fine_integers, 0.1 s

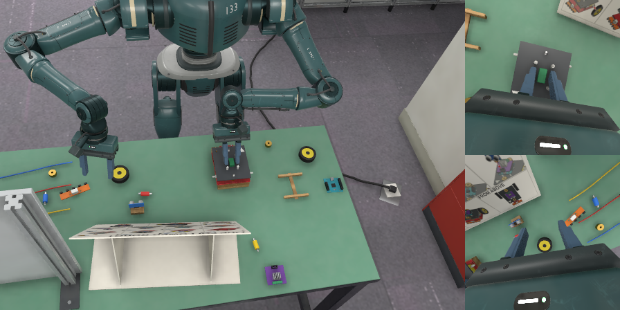R 454 -355 156, 31 -9 -95, -28 -96 0, 61. L 403 47 72, 53 0 -85, -1 -100 -1, 25. Base. Camera 1108 -184 1194, -53 17 -83, 17 98 9
45423,-35455,15645,30250,-4262,4961,6088,40326,4666,7220,-30152,171,-8699,2486,0,0,0

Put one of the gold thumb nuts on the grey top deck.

45174,-35827,15444,30238,-4182,4922,6088,40187,4649,7426,-30141,194,-8693,2486,-8,8,2
